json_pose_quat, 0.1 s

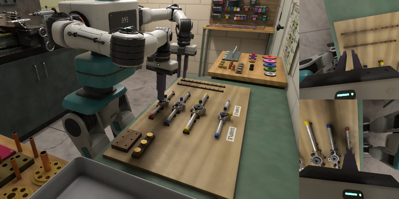R 321 -11 73, 0 0 -100, -97 23 0, 0. L 315 277 77, 0 0 -100, 100 2 0, 21. Base. Camera 656 -789 483, -40 80 -45, 89 45 0
{"right": {"position": [0.321, -0.011, 0.073], "rotation": [0.001, 0.621, -0.784, 0.000], "gripper": 0.000}, "left": {"position": [0.315, 0.277, 0.077], "rotation": [0.000, -0.700, -0.714, 0.001], "gripper": 0.021}, "base": [0.000, 0.000, 0.000]}

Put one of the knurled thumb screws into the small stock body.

{"right": {"position": [0.328, -0.038, 0.082], "rotation": [0.001, 0.690, -0.724, 0.000], "gripper": 0.033}, "left": {"rotation": [0.000, -0.700, -0.714, 0.000]}}
